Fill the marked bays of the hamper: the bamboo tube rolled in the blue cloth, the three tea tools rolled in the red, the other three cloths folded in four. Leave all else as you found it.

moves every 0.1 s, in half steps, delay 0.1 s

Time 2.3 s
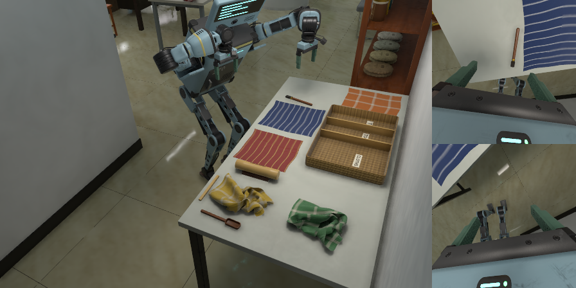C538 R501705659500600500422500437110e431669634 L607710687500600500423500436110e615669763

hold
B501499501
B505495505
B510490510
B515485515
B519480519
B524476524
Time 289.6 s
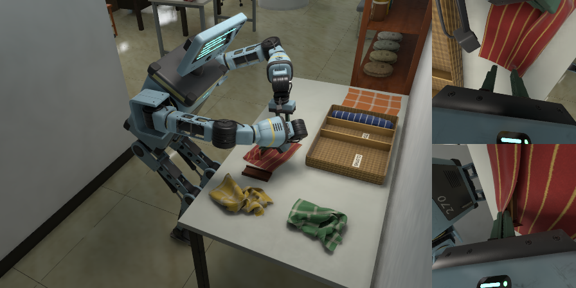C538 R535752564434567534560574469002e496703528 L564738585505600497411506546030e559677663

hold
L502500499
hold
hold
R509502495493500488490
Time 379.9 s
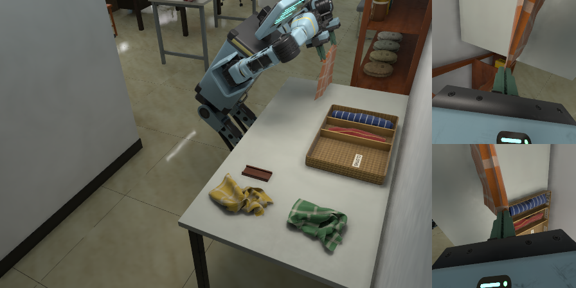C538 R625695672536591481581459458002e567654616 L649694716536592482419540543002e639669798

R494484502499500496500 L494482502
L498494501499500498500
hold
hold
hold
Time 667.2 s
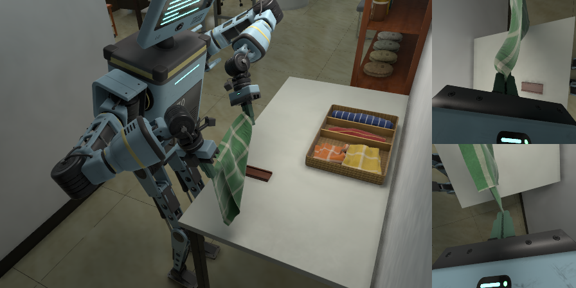C538 R487680442532595506584475452002e400653420 L521679505517578440435554553002e545611603

hold
hold
hold
hold
hold
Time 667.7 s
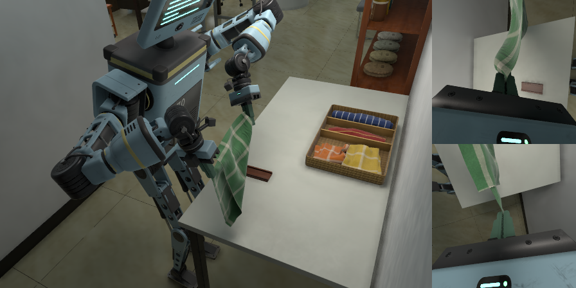C538 R487680442532595506584475452002e400653420 L521679505517578440435554553002e545611603

hold
hold
hold
hold
hold
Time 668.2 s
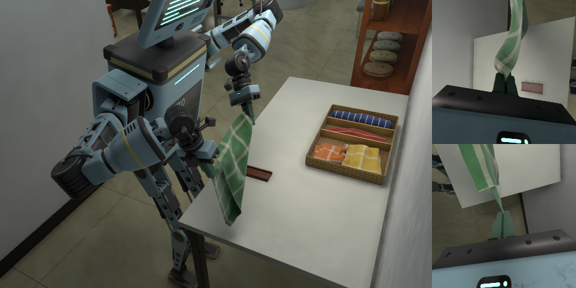C538 R487680442532595506584475452002e400653420 L521679505517578440435554553002e545611603

hold
L500498500500490511500
R498502501 L500498500502478521500
R496504501502500499500 L500498500502472523500
R496506501 L500496500501472523500
R496504501 L500496500501474525500
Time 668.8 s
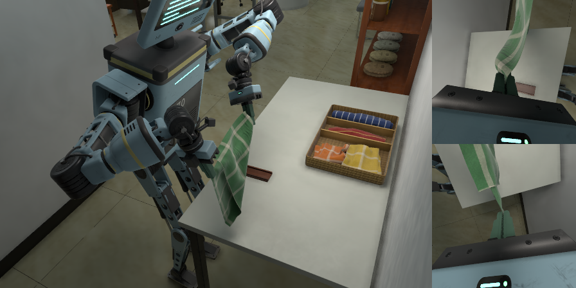C538 R487681443532595507584475451002e398653420 L521679505515581444420544542002e546612602

R497504503 L500496500501474525500
R497504503 L500496500501472525500
R496506501502500499500 L500496500501472525500
R496506501 L500496500501474525500e500502500
R494506502 L500494500501474525500
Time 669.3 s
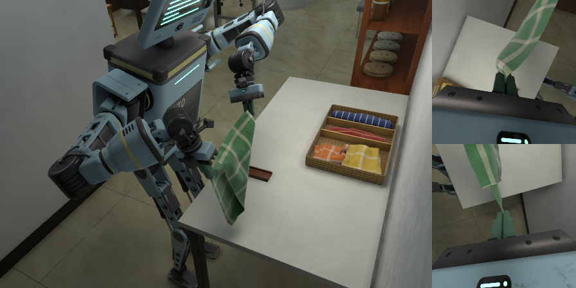C538 R486682443532594508584476451002e397653420 L521678505510585448405523520002e547614602

R494506502499500498500 L500492500501472525500
R494508502 L500496500501472525500
R494508502502500499500 L500494500501472523500
R494508502 L500494500501474523500
R495506504 L500494500501474525500
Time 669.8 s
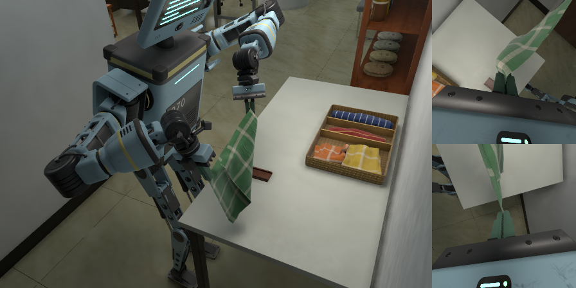C538 R484684444533594508584475451002e394653421 L521676505503587450400500495002e547615603

R497506503 L500494500501472525500
R496506501502500499500 L500494500501472525500e501502504
R494506502 L500494500501474525500
R494506502 L500496500501474523500
R496506501 L500496500501472523500
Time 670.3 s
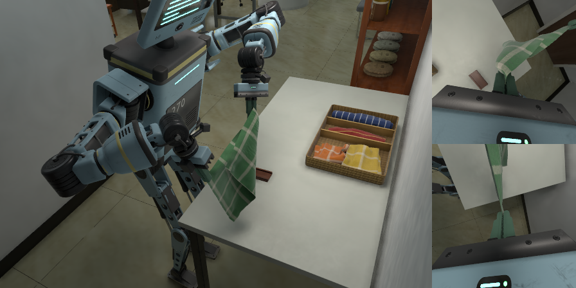C538 R483686445533594509584475451002e392652421 L521674505495587451407478470002e548617604

R496506501 L501496502501472525500
R496504501502500499500 L501496502501474525500
R496504501 L500496500501474525500e500500506
R496504501 L499496498501474525500
R496504501 L500496500501472523500
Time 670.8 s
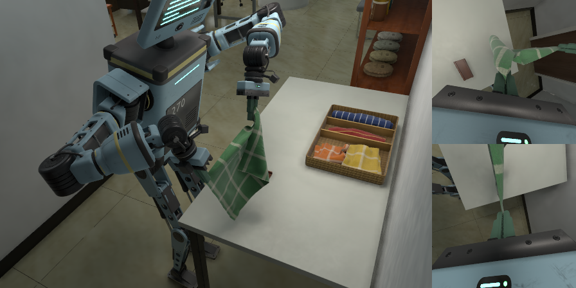C538 R482687445533594510583476451002e390652422 L521673505487586450425459448002e549618606

R498504501501500497500 L500498500502474523500
L500498500501484514500
R498500501500500500500
hold
hold
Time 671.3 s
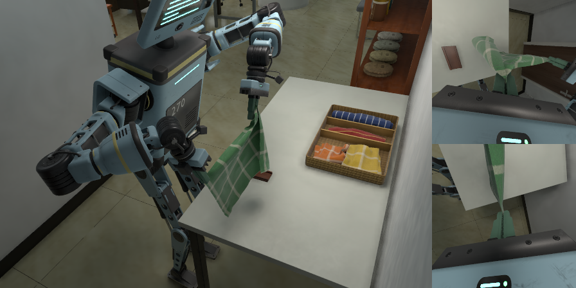C538 R482688445534593511583475450002e389652422 L521673505484584449440451437002e549619607

hold
hold
hold
hold
hold
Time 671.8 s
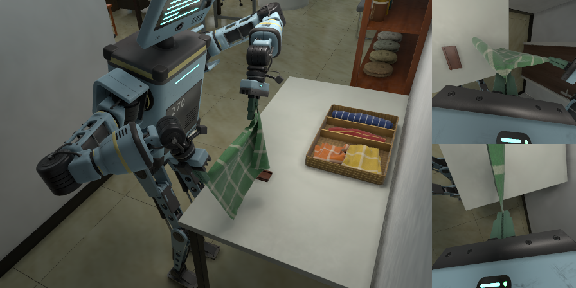C538 R482688445534593511583475450002e389652422 L521673505484585449439451438002e549619607

hold
hold
hold
hold
hold
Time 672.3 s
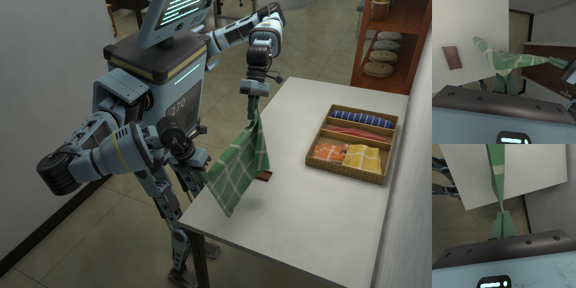C538 R482688445534593511583475450002e389652422 L521673505484585449439451438002e549619607

hold
hold
hold
hold
hold
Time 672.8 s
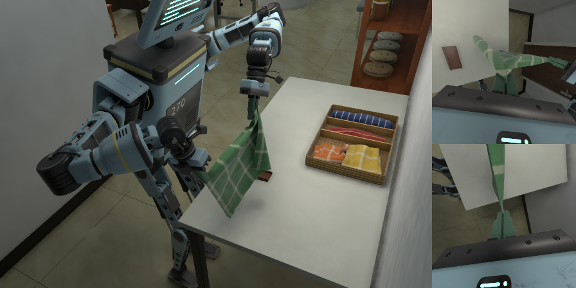C538 R482688445534593511583475450002e389652422 L521673505484585449439451438002e549619607

hold
hold
hold
hold
hold
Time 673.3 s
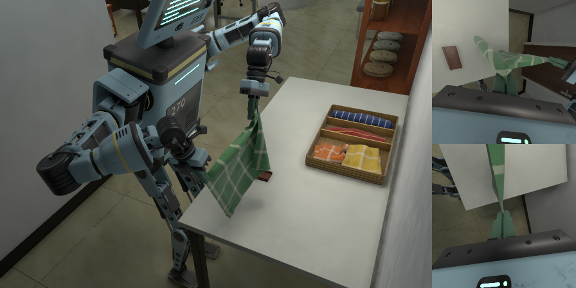C538 R482688445534593511583475450002e389652422 L521673505484585449439451438002e549619607

hold
hold
hold
hold
hold
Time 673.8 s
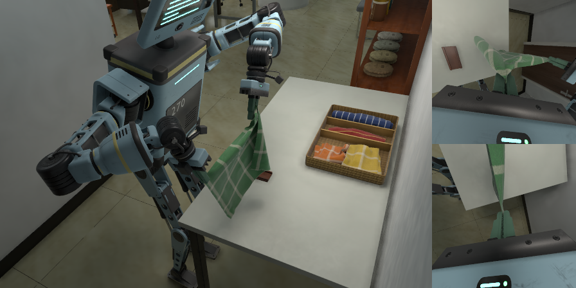C538 R482688445534593511583475450002e389652422 L521673505484585449439451438002e549619607

hold
hold
hold
hold
hold
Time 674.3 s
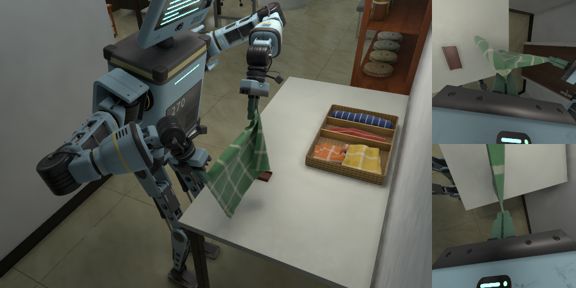C538 R482688445534593511583475450002e389652422 L521673505484585449439451438002e549619607

hold
hold
L501502502501492513500
L499504503502482523500
L497506503502480527500
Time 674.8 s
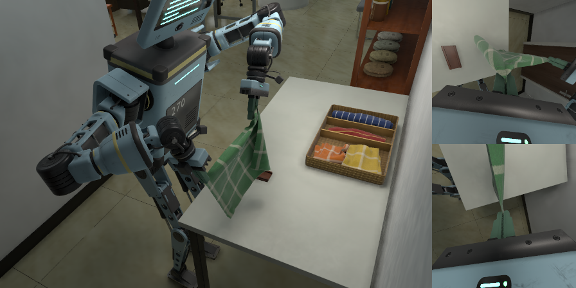C538 R481688445534593511583475450002e389652422 L521673505481584449445448435002e550620608

R500498500 L496504501500480528500
L496504501501480530500
R499498498 L497504503503480529500
R497498499 L495506504502480527500
L495506504502480527500e504512516
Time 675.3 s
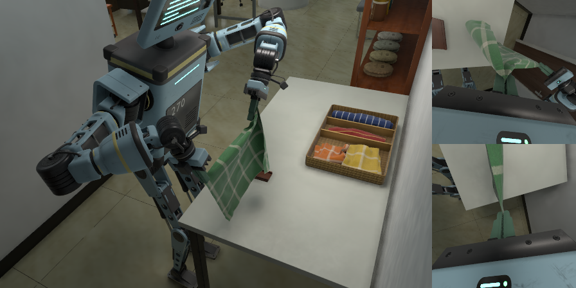C538 R481687445534593511583475450002e389651422 L520674506470578446473438426002e552626612

R498498501 L495508504503480529500
R500498500 L495508504501478530500
R499498498 L495508504502478527500
L496508506502480527500
R497496499 L495508504502480527500
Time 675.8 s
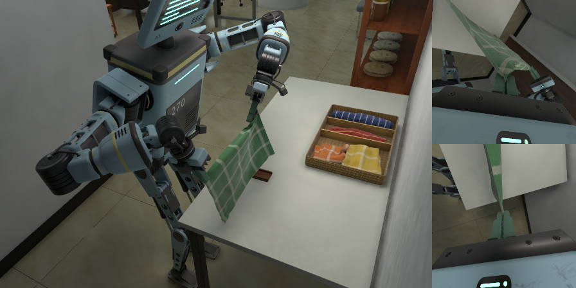C538 R481687445534593511583475450002e389651422 L518676507462571440504437423002e553630616

L493510505500480528500
R498498501 L494508507500480528500
R498498501 L496508506503480529500
L495508504503480529500
R497498499 L494508502502480527500e500506517
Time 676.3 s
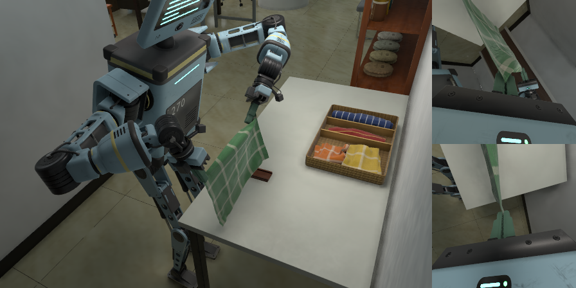C538 R481686445534593511583475450002e388651422 L517679508456561434535443425002e554636621

R497498499 L495508504502480527500
L495506504502480527500
R500498500 L495506504501478530500
L497504503500478528500
R499498498 L497506503502480527500
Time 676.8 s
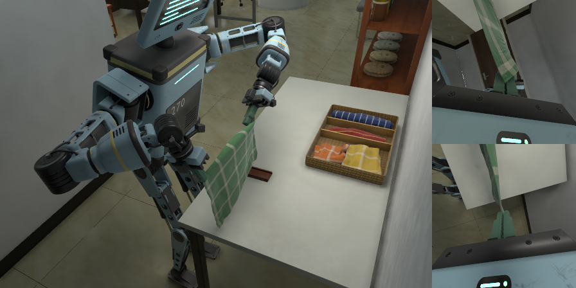C538 R480686445534593511583475450002e388651422 L516680509455550426562457434002e554638625

R497498499 L497506503502480527500
L497504503502480527500
R500498500 L499502503501482525500
L499502503500488517500
hold
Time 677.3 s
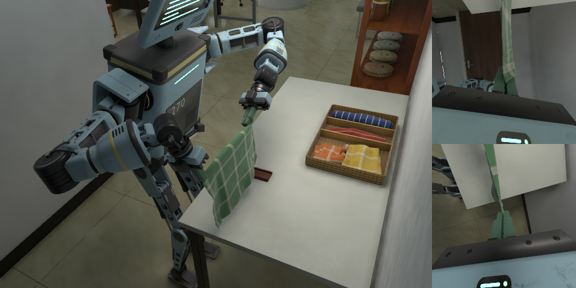C538 R480685445534593511583475450002e388651422 L515682510458541419580475446002e554640628

hold
hold
hold
hold
hold
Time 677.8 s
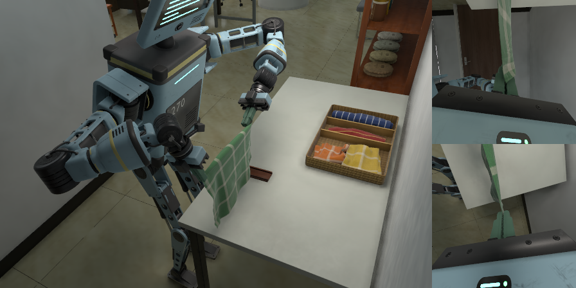C538 R480685445534593511583475450002e388651422 L515682510458540419581476447002e554640628

hold
hold
hold
hold
hold
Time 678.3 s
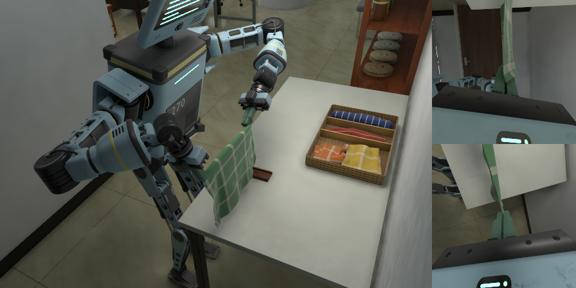C538 R480685445534593511583475450002e388651422 L515682510458540419581476447002e554640628

hold
hold
hold
hold
hold
